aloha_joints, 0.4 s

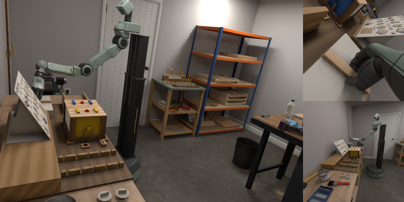R joints -5 45 55 34 -80 -84, 787 182 97, 25 -2 -97, 9 100 0, 22, tips 20 34 148, 31 75 150, 8 75 150, -13 52 68. Torso joints 726. Base. Camera 977 1868 679, -56 -78 -29, -83 54 15
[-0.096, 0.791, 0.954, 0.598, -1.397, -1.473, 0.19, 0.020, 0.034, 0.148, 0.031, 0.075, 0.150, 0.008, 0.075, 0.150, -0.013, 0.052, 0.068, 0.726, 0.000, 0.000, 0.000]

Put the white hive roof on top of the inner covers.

[-0.097, 0.789, 0.968, 0.596, -1.405, -1.466, 0.06, 0.023, 0.062, 0.138, 0.029, 0.060, 0.145, 0.007, 0.062, 0.144, -0.013, 0.052, 0.068, 0.758, 0.000, 0.000, -0.001]
